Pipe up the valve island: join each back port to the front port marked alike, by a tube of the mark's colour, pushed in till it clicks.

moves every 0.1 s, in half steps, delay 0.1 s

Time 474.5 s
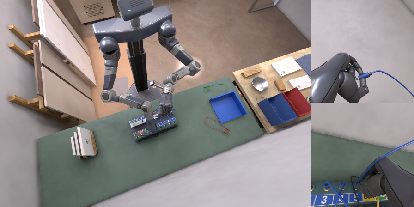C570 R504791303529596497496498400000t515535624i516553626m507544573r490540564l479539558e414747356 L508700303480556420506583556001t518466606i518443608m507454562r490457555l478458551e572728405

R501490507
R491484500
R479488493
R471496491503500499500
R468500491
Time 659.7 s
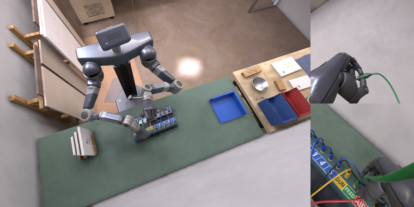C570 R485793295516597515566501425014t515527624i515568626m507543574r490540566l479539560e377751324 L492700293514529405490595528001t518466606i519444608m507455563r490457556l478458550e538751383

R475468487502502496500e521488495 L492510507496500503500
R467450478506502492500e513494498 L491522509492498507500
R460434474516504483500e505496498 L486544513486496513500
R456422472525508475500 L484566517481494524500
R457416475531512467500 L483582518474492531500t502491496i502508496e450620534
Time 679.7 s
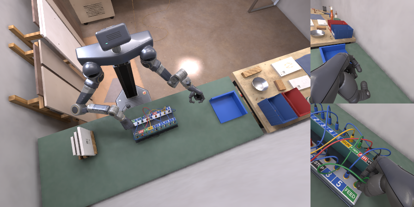C570 R455801314518598513559500419000t515538624i516556625m506544567r490542559l478541554e349770341 L576742340505564424400501494014t517474606i517432608m506457574r490460566l479461559e539781411

Rt501511497i502490497m500500497r499501498l500501498
Rt500506498i500495498m500500498
Rt500504499i500496499m500501500r499500500l501500500
Rt500498499i499502499m500501503r500498503l500500502
Rt500491500i499509500m500499504r501496505l500499504
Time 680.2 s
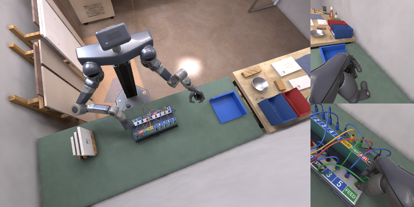C570 R455801314518598513559500419000t515537625i516556626m506545564r489543557l478541552e349769341 L576742340504564424400500495014t517474606i517432608m506457574r490460566l479461559e538781411

Rt500489500i499511500m500499506r500499505l501498507
Rt500490500i499510500r500500503
Rt500495500i499505500r500500502
Rm500500502r500500502
Rm500500502r500500502
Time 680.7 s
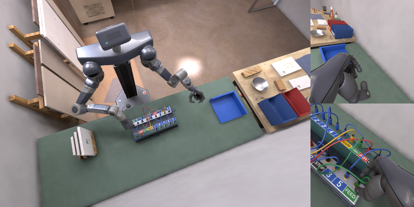C570 R455800314518598513559500419015t515526624i515568625m506544571r490540564l479539559e349769340 L576742340504564424400500495014t517474606i517432608m506457574r490460566l479461559e538781411

Rm500500502r500500502
Rm500500502r500500502
hold
Ri500499500m500500502
R493500501
R489494499
R485480494
R481462492
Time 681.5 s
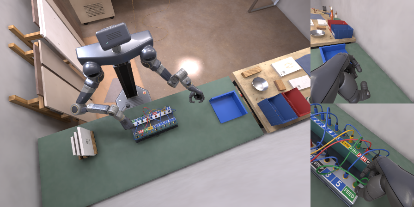C570 R454799314518598513559500419015t515526624i515567626m507544574r490540566l479539559e349769341 L576742340504564424400500495014t517474606i517432608m506457574r490460566l479461559e538781411

R480442491498502499500e521458466
R480422494499504497500e524448460
R479406493501512494500e523448462
R472396489499522488500e520450467
R455396483498534483500e509458480
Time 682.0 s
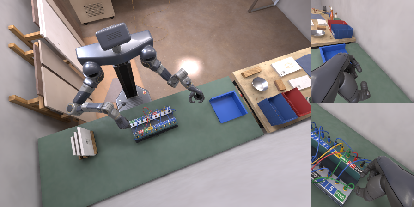C570 R450778311522597511553498415015t515526624i515567626m507544574r490540566l479539559e346759337 L576742340504564424400500495014t517474606i517432608m506457574r490460566l479461559e538781411

R436404475498544478500e500470491
R423414466497550476500e489478499
R414426458497552476500e485484503
R405438453497552476500e487492507
R399450451496552473500e486498513
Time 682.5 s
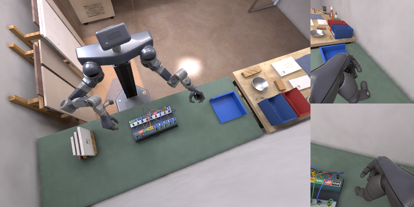C570 R429752299545589490504487401015t515526624i515567626m507544574r490540566l479539559e335754344 L576742340504564424400500495014t517474606i517432608m506457574r490460566l479461559e539781411

R396460449496552473500e489502512
R392466447495552475500e497502505
R392474447497552476500e500504500
R393480445498552474500e506502494
R392486444495552475500e510502490
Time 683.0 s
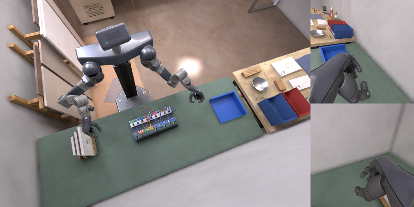C570 R404742284553577465457489410015t515526624i515567626m507544574r490540566l479539559e328757353 L576742340504564424400500495014t517474606i517432608m506457574r490460566l479461559e538781411

R392494444495552475500e512504486
R399502448496546478500e515502481
R409510454498538483500e517502477
R429514464499526488500e519500474
R453514477499514493500e517496473
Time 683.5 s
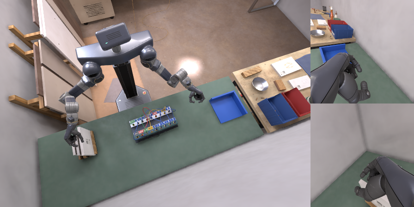C570 R378741269547565441423499436015t515526624i515567626m507544574r490540566l479539559e326762359 L576742340504564424400500495014t517474606i517432608m506457574r490460566l479461559e538781411

R473510490499506497500
R488506498
hold
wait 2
Lt500501501i500499502
Lt500506509i498492510
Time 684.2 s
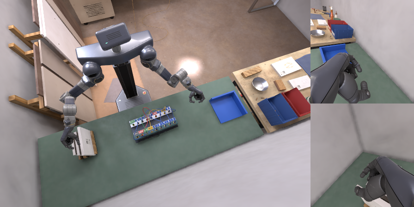C570 R373742266546564439420500440015t515526624i515567626m507544574r490540566l479539559e326764360 L576742340504564424400500495014t517474606i517432608m506457574r490460566l479461559e538781411

Lt500520517i497477517
Lt499531516i498469514
Lt500532508i500475506
Lt498520500i501485498
Lt498509498i501494498
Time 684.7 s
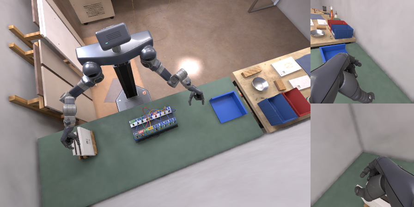C570 R373742266546564439420500440015t515526624i515567626m507544574r490540566l479539559e326764360 L576742340504564424400500495059t517503625i514401626m506457574r490460566l479461559e538781411

hold
hold
hold
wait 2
L494498503t500498501i500502501
L486496504501504498500t500486502i500515502
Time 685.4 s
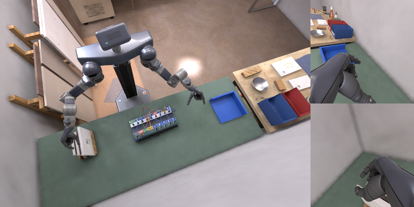C570 R373742266546564439420500440015t515526624i515567626m507544574r490540566l479539559e326764360 L576742340504564424400500495071t515512623i515395624m506457574r490460566l479461559e538781411

L476494503504508497500t501483502i500518502
L457494504507516495500t500486501
L441496505511526492500t500491499i500510499
L429506505516538488500t500491499i500511499
L423516504517546484500t500489500i500511500
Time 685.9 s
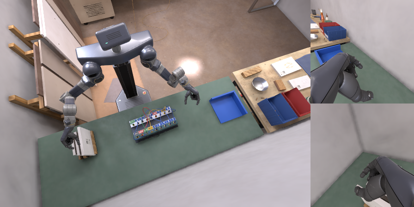C570 R373742266546564439420500440015t515526624i515567626m507544574r490540566l479539559e326764360 L566742340496570428401506511042t515493625i515415625m506457574r490460566l479461559e539781411

L426528503519548485500t500488500i500512500e493512512
L428534502519548485500t500489500i500512500e492514514
L430540503520548484500t500491500i500505500e489518512
L433546503520548484500t500492500i500504500e486518509
L438552501519548485500t500498499i500504499e485520510
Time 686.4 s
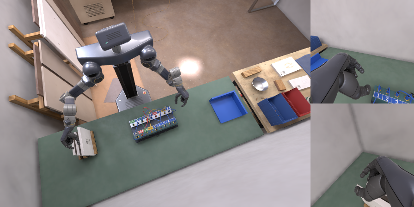C570 R373742266546564439420500440015t515526624i515567626m507544574r490540566l479539559e326764360 L546752342480584449418514555019t515478624i515430625m506457574r490460566l479461559e537784414

L443554501519548485500t501489497i502515496m500500498r500499498l500500499e484518509
L448560499520548484500t500498500i500502500m500500501r500499500l500500501e484516509
L453566500520548484500t501487498i501509498m500500499r500500498l500500499
L462572500519548485500t499503501i498493502m500500501r500500501l500500501
L469574499519546485500m500500501
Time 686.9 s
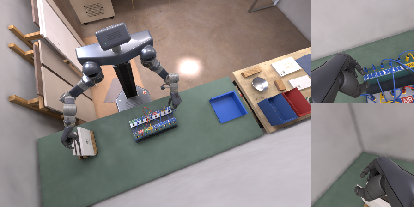C570 R373742266546564439420500440015t515526624i515567626m507544574r490540566l479539559e326764360 L531772342477595480458509590003t516467623i516440624m506457573r490460565l478461559e531791420

L475574500517540486500i499493502r500500501
L481568501513532489500
L486550501509522491500
L492532502506512494500
L495516502503506499500
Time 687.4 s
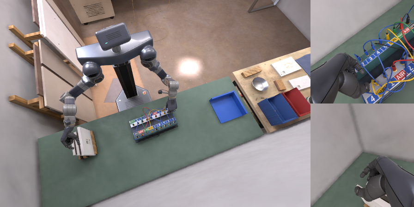C570 R373742266546564439420500440015t515526624i515567626m507544574r490540566l479539559e326764360 L527788342482598496483501599013t515473624i515433626m506457575r490460566l478461560e526796423

hold
L496500503500500500500
hold
Lt501497501i500504500
L495502502499494497500t500497500i500505499m500500499
L492506502500488496500t502487497i502514496m500500497r500500498l501500498
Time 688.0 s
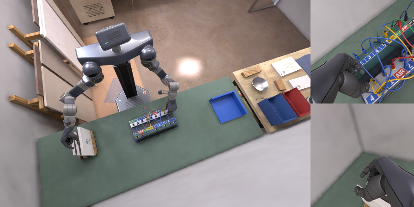C570 R373742266546564439420500440015t515526624i515567626m507544574r490540566l479539559e326764360 L528789342483598497484500599012t515472624i515434626m506457575r490460566l478461560e525796423

L489510503501482494500t500497499i500503499m500499500r500501500l501500500
L489514503502478492500t501488497i501511497m500500499r500500498l501500499
L488516501502476492500t499505502i498494502m500500502r500500501l500500501
L488518501501478494500t500495499i500504499m500500499r500500499l500500499
L490520502502486496500t499507502i499492502m500500501r500500501l500500501e502500496
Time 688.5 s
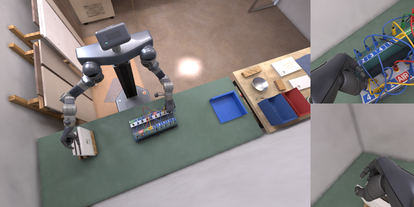C570 R373742266546564439420500440015t515526624i515567626m507544574r490540566l479539559e326764360 L526792342489599495465501594000t515464623i516443624m506457574r490460565l479461559e521799423

L492522502501492498500t499506501
L496524503t500508502
L495524502501500498500t500506501
L492522502t500501500
L488518501t500499500
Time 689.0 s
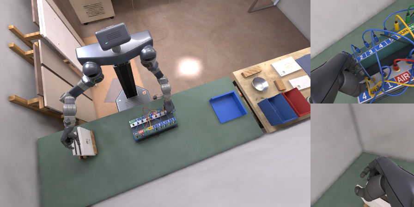C570 R373742266546564439420500440015t515526624i515567626m507544574r490540566l479539559e326764360 L525798342491599496460500592010t515472625i516437625m506456574r490460566l479461560e516802426

L491514500
L491510500
Lt501499500
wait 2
Lt500494500i500503501
L494502503
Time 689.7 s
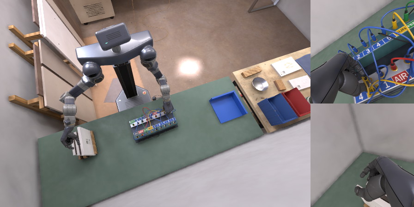C570 R373742266546564439420500440015t515526624i515567626m507544574r490540566l479539559e326764360 L524800341491599496460500592008t515470625i516437625m506456574r490460566l479461560e514803427

Li500505500
hold
Lt500494498i501507498m500500499r500500499l500500499
Lt500497500i500503500m499500500r500500501l501500500
Lt500496499i500504499m500500499r499500500l500500499
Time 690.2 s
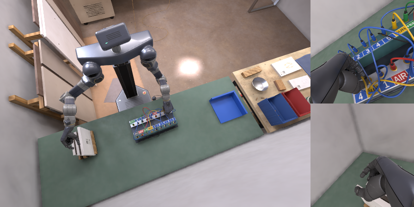C570 R373742266546564439420500440015t515526624i515567626m507544574r490540566l479539559e326764360 L524800342491599496460500592000t515464624i516442625m506456574r490460566l479461560e514803427

L496502503t501492497i502508497m500500498r500500498l500500498
Lt501487495i502514495m500500497r500500497l500500497
Lm500500497r500500497
Lm500500497r500500497l501499497
Lm500500497r500500497
Lm500500497r500500497l501499498
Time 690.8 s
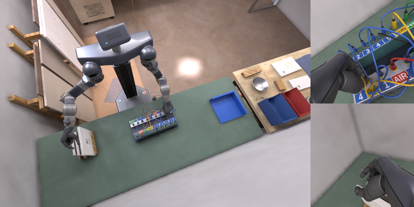C570 R373742266546564439420500440015t515526624i515567626m507544574r490540566l479539559e326764360 L524800341491599496460500592000t515462624i516444625m506456570r490460562l479460556e514803427

Lm500500497r500500497l500500498
L495504504
L495508504m500500497r500499497l500500498
L495514504
L497522505
L497528505501500503500m500499498r500499499l500499499
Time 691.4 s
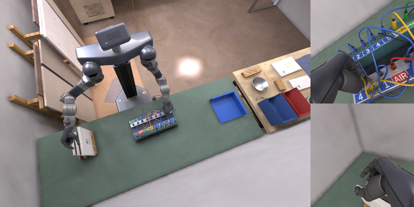C570 R373742266546564439420500440015t515526624i515567626m507544574r490540566l479539559e326764360 L524801342491599495460501592000t515462624i516444625m506456565r490459557l479460552e512804428

L497532505
L497532505t501489497i502511496m500499498r499499499
L495524504t501494499i501507498m500501500r499499500
L495514504m500501502r500499501l500500501
L494504503i501507498m500501503r500500502l500500502
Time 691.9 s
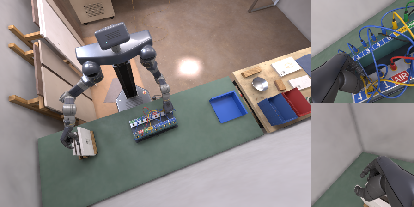C570 R373743266546564439420500440015t515526624i515567626m507544574r490540566l479539559e327764360 L524801341491599494460502592000t515462624i516444625m506455564r490458557l478459551e512804428

R496502503 L494496503
L494494503t501492497i502508497m500500502r500500502
Lt501491497i502510497m500500501r500500501
Lt501489496i502511496m500500499r500500499
Lt501488496i501512496m500499498r500499498l501500499
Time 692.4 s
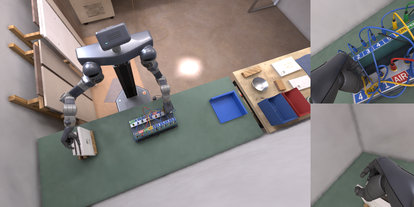C570 R374743266546564439420500440015t515526624i515567626m507544574r490540566l479539559e326764360 L524800341490599495460500592000t515462624i517444626m506456567r490458559l478459553e513803427

Lm500500497l501500498
Lt501489497m500499498r500499498l500499498
L496496503
Lt501491498i502509497m500500499
L496496503t501493498i501508498
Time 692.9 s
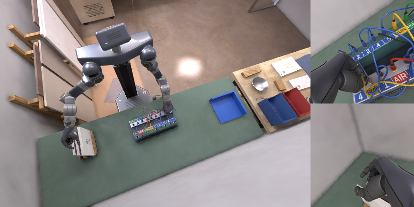C570 R373742266546564439420500440015t515526624i515567626m507544574r490540566l479539559e326764360 L524800341490599495460500592000t515462625i516444626m506455564r490457556l478458551e514803427

Lt501494498i501506498m500501501r500500501l501501501
Lm500501502r500501502l501501502
Lt501495499i501505499m500501504r500501503l501501503
L495500504i501504499m500500504r500501503l500501503
Lt501496499m500500502
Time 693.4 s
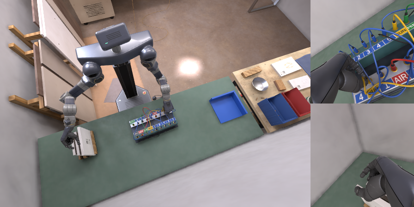C570 R373742266546564439420500440015t515526624i515567626m507544574r490540566l479539559e326764360 L524799341490599495460500592000t515462625i516444626m506456565r490458558l479459553e514803426

Lt501500499i500500499m500500502r500501503l501501502
Lt500507500i499494500m500499503r500501504l501501503
Lt500511500i498489500m500499504r500501505l500501504
Lt500511500i499489500r500501503
Lt500509499i499493499m500500502r500500502l500500502
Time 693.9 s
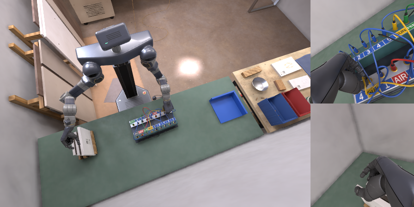C570 R373742266546564439420500440015t515526624i515567626m507544574r490540566l479539559e326764360 L524799342490599495460500592004t515467625i516439626m506455570r490459564l479461557e514803426

Lt501507499m500500502
Li500499500
Lm500501501
Lm500501501
Lt500500501
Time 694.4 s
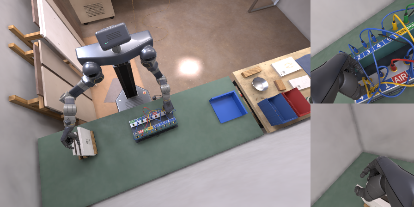C570 R373742266546564439420500440015t515526624i515567626m507544574r490540566l479539559e326764360 L524799342490599495460500592017t515477624i515432626m507456574r490460566l479461559e514803426

Lt500499501
Lt500498501
L500496504t500498500
L503488506t500498500
L510472507
L513454509t500499500
L511434508500498500500e569454464
